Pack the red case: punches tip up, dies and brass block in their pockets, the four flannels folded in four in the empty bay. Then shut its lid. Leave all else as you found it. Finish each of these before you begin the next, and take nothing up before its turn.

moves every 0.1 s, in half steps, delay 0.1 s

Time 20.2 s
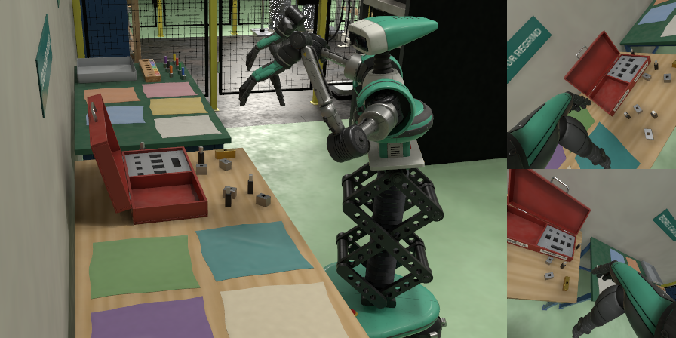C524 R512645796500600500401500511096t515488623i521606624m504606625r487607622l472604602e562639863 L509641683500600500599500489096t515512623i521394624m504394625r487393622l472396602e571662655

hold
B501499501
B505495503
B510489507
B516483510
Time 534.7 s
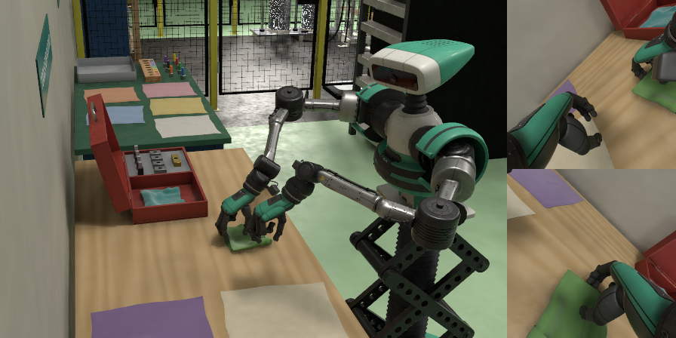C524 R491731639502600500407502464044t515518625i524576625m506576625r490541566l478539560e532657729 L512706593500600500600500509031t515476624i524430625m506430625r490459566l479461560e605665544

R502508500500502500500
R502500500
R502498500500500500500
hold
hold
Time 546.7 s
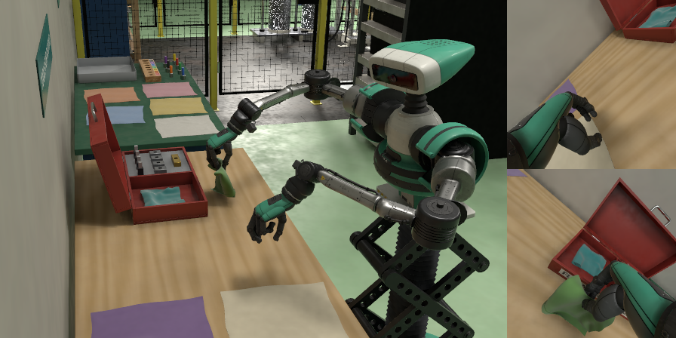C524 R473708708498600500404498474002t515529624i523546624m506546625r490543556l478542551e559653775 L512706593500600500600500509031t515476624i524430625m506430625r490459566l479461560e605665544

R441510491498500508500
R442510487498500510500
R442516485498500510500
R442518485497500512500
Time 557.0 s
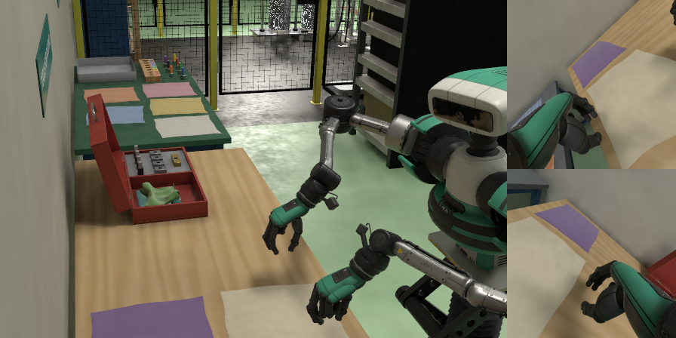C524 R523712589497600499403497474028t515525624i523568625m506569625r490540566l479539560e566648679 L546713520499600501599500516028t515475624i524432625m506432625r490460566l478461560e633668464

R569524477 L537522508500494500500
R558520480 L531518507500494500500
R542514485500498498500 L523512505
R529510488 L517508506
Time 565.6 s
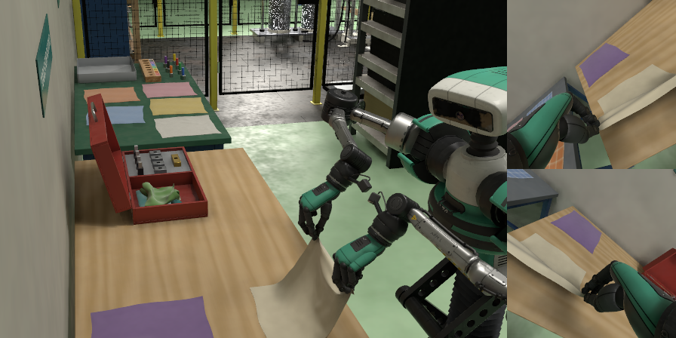C524 R542695584500600500403500474000t516541625i526549625m506549625r490543556l478542551e566641678 L555695527500600500596500526000t514461625i522452625m508451624r490457556l478458551e629663465

R492406508e515466507 L494406509
R494406509e514468503 L494408509
R494418509 L496420507498500500500
R494432507 L497434505
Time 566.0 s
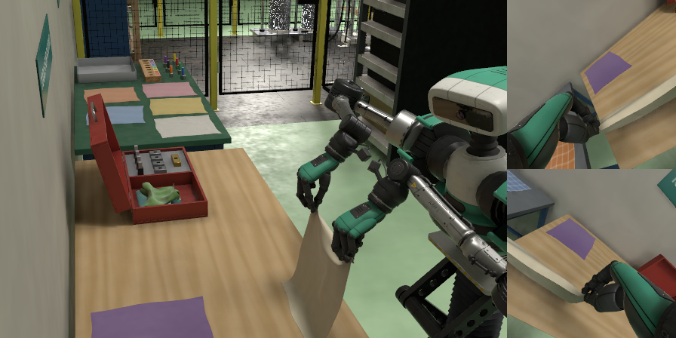C524 R540676586500600500404500474000t516541625i526549625m506549625r490543556l478542551e569634679 L554676529500600501596500526000t514461625i522452625m508451624r490457556l478458551e623655467

R497450503 L497450503
R498464502 L497462503
R500480502 L500480502
R500492500 L500492500
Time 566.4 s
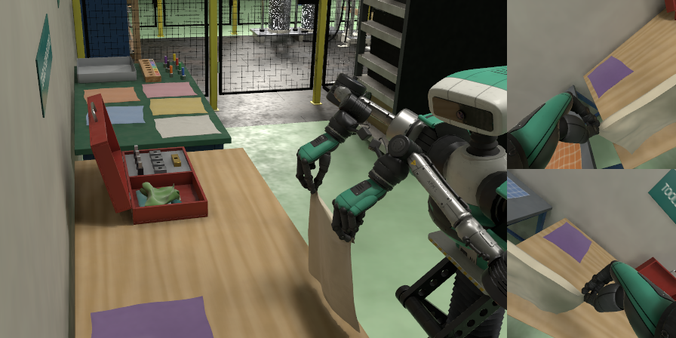C524 R539665587500600500404500474000t516541625i526549625m506549625r490543556l478542551e570631679 L553665530500600500596500526000t514461625i522452625m508451624r490457556l478458551e619650470

hold
R500500500
hold
hold
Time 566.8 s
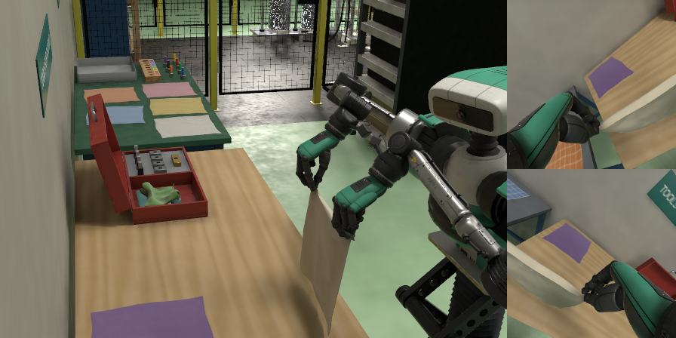C524 R539664587500600500404500474000t516541625i526549625m506549625r490543556l478542551e571630679 L553664530500600500596500526000t514461625i522452625m508451624r490457556l478458551e619650470

hold
hold
hold
hold
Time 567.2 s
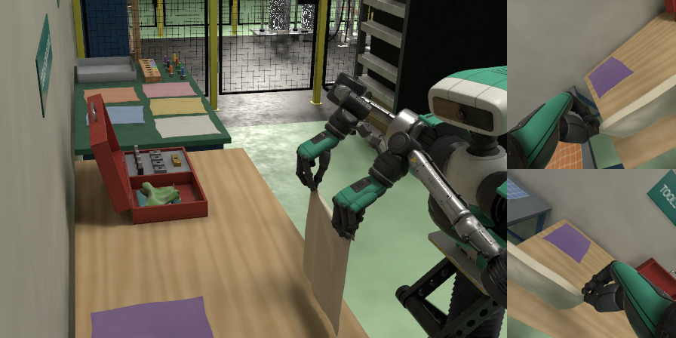C524 R539664587500600500404500474000t516541625i526549625m506549625r490543556l478542551e571630679 L553664530500600500596500526000t514461625i522452625m508451624r490457556l478458551e619650470

hold
hold
hold
hold
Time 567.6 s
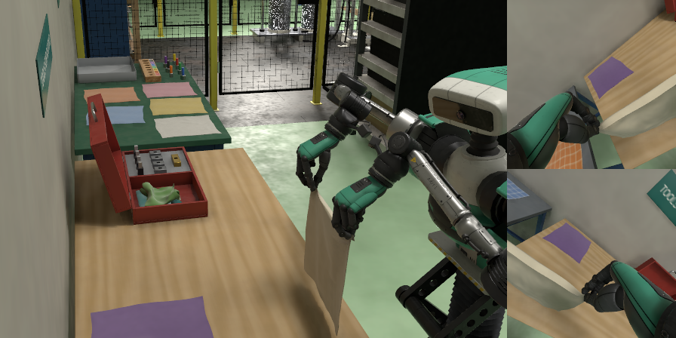C524 R539664587500600500404500474000t516541625i526549625m506549625r490543556l478542551e571630679 L553664530500600500596500526000t514461625i522452625m508451624r490457556l478458551e619650470

hold
hold
hold
hold
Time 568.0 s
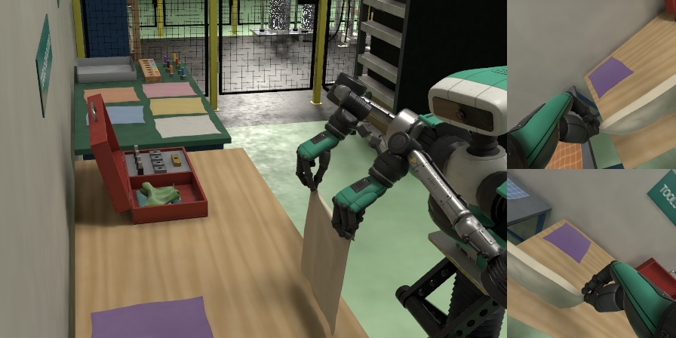C524 R539664587500600500404500474000t516541625i526549625m506549625r490543556l478542551e571630679 L553664530500600500596500526000t514461625i522452625m508451624r490457556l478458551e619650470

hold
hold
B500496500
B500487500
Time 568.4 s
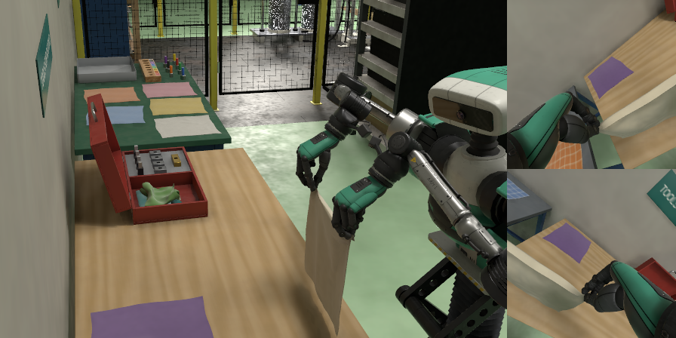C524 R539664587500600500404500474000t516541625i526549625m506549625r490543556l478542551e571630679 L553664530500600500596500526000t514461625i522452625m508451624r490457556l478458551e619650470

B500477500
B500468500
B500460500
B501452500
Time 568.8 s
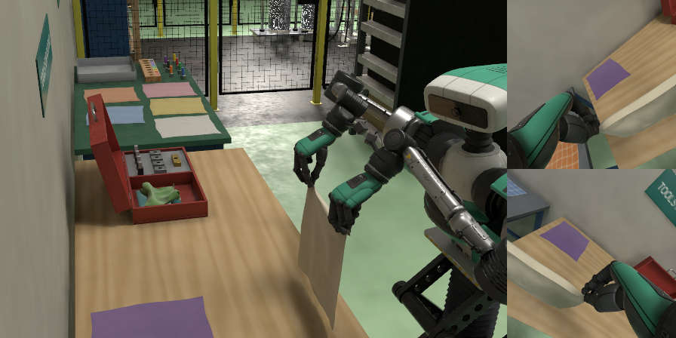C524 R537664594500600501404500474000t516541625i526549625m506549625r490543556l478542551e568630686 L551664537500600500596500526000t514461625i522452625m508451624r490457556l478458551e617650478

B501446500
Lt505465483 B500441500
B500438500
B501436500
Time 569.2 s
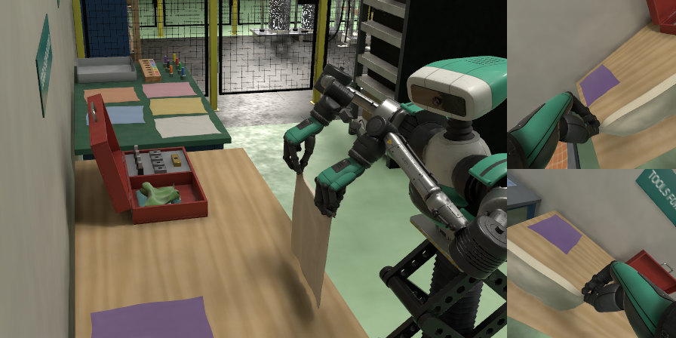C524 R532664612500600501404500474000t516541625i526549625m506549625r490543556l478542551e563630707 L546664554500600500596500526000t514461625i522452625m508451624r490457556l478458551e611650498

B501435500
B500437500
B500440500
B500445500
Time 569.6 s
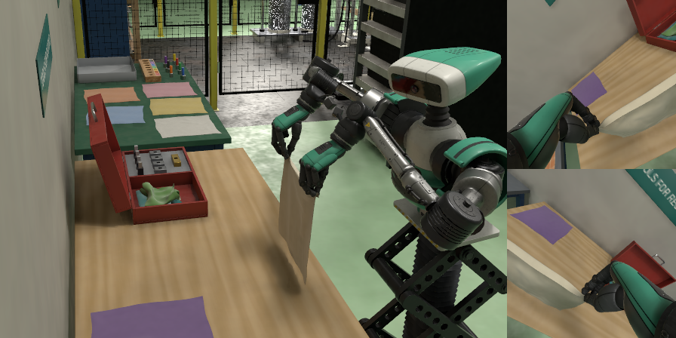C524 R524664640500600500404500474000t516541625i526549625m506549625r490543556l478542551e556630732 L538664583500600500596500526000t514461625i522452625m508451624r490457556l478458551e604650523

B500451500
B500459500
B501467500
B501476500
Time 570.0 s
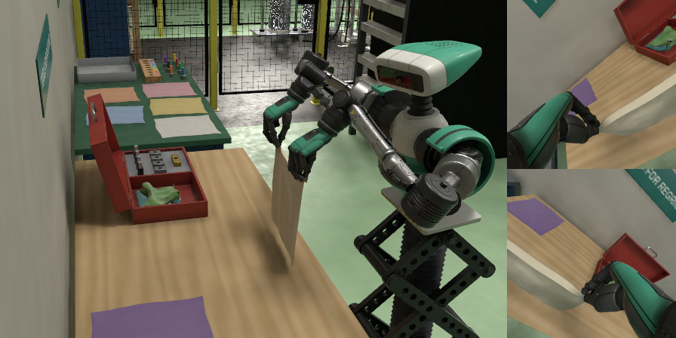C524 R519664660500600500404500474000t516541625i526549625m506549625r490543556l478542551e550630751 L533664603500600500596500526000t514461625i522452625m508451624r490457556l478458551e598650542

B500485500
hold
hold
hold
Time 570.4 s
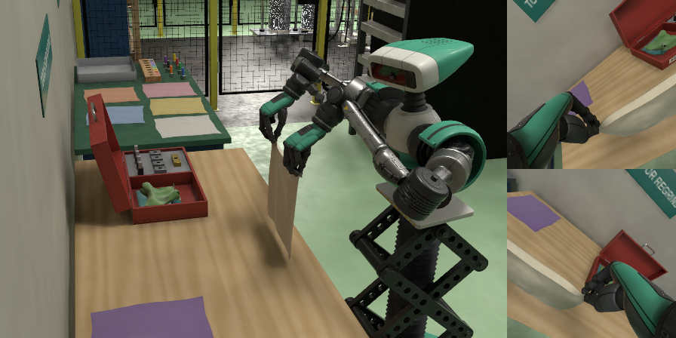C524 R517664667500600500404500474000t516541625i526549625m506549625r490543556l478542551e548631758 L531664610501600500596500526000t514461625i522452625m508451624r490457556l478458551e596650549

hold
hold
hold
hold
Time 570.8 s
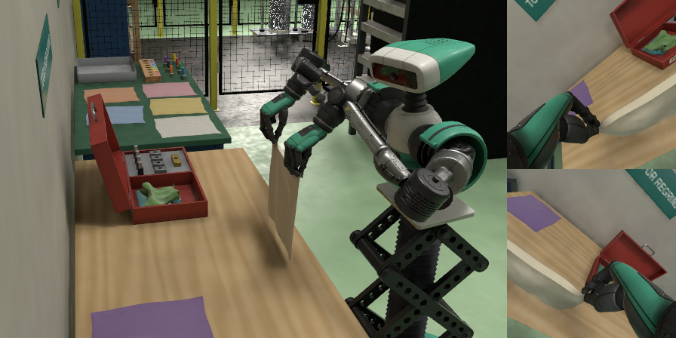C524 R517664666500600500404500474000t516541625i526549625m506549625r490543556l478542551e548630758 L531664609500600500596500526000t514461625i522452625m508451624r490457556l478458551e596650549

hold
hold
hold
hold
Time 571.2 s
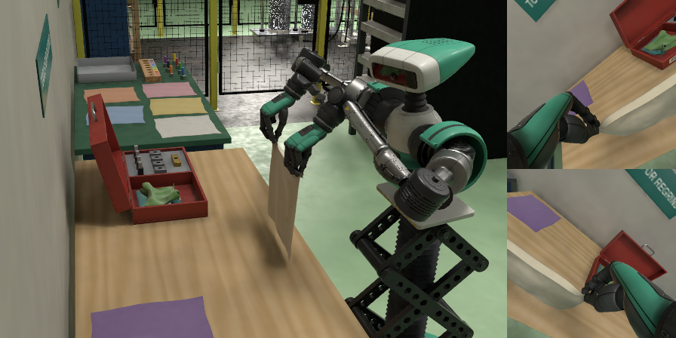C524 R517664666500600500404500474000t516541625i526549625m506549625r490543556l478542551e548630758 L531664609500600500596500526000t514461625i522452625m508451624r490457556l478458551e596650549

hold
R498510500 L498510500
R495520497 L494520499
R485534494 L487534495
R477540493 L479542493
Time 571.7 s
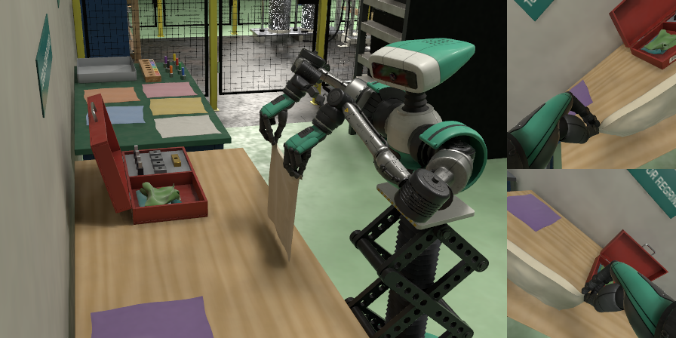C524 R517666666500600501404501474000t516541625i526549625m506549625r490543556l478542551e548631758 L530666609500600500596500526000t514461625i522452625m508451624r490457556l478458551e596651549

R473546492 L473546492
R471544491 L471542493
R469542493 L469540493
R467540492 L469540493
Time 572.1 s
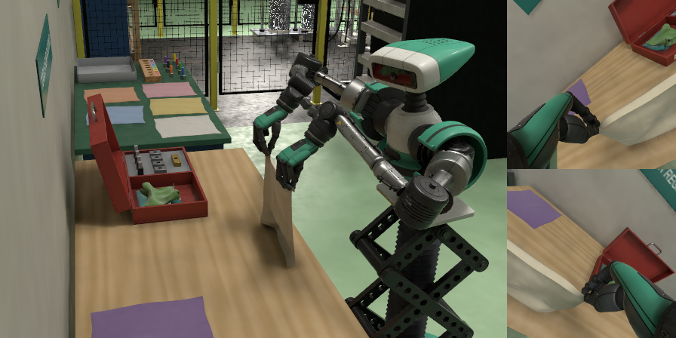C524 R512675664501600501404501474000t516541625i526549625m506549625r490543556l478542551e546635757 L525675607501600500596499526000t514461625i522452625m508451624r490457556l478458551e597655549

R467540492 L467540490
R465538490 L465540490
R463538490 L463536490502500502500
R463536490 L463536490
